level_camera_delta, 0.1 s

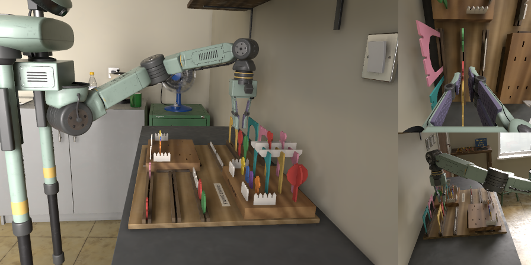R 149 240 1083, -1 100 0, -99 -1 -12, 16. Base. Camera 386, 1 25 97, 100 -3 0

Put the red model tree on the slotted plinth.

R504530500500500499500 B500500500
